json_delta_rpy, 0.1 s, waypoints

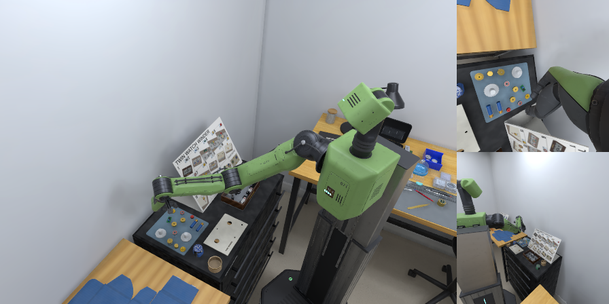R 489 -492 1062, -64 -6 -76, 64 -59 -49, 11, tips 15 28 124, 15 65 125, 6 44 74, -10 40 66. Base. Camera 875 338 2147, -48 -58 -66, -78 63 2

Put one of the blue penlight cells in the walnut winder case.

{"arm": {"position": {"x": -4.2, "y": -9.1, "z": -9.2}, "rotation": {"roll": -2.9, "pitch": -2.9, "yaw": -2.6}, "thumb": {"thumb_x": -0.1, "thumb_y": -0.9, "thumb_z": 0.5}, "index": {"index_x": -0.3, "index_y": 0.3, "index_z": 0.0}, "middle": {"middle_x": -0.2, "middle_y": 0.0, "middle_z": -0.6}, "ring": {"ring_x": 0.0, "ring_y": 0.0, "ring_z": -0.6}}}
